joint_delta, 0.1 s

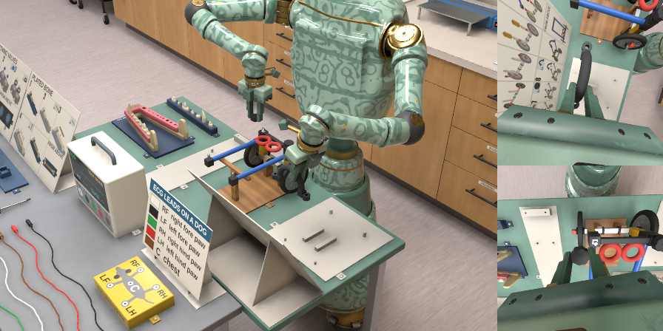R joints 99 38 -110 131 108 -90 -64, 318 -135 218, 0 -1 -100, -8 100 -1, 30. L joints 62 36 -44 81 122 -127 -18, 526 231 259, -4 -32 -95, -99 12 0, 17. Torso joints 410. Base. Camera 1557 1097 1202, -58 -59 -56, -71 71 -2

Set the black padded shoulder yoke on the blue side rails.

R479452515485493497418470 L500500500501500500500483 B500500500
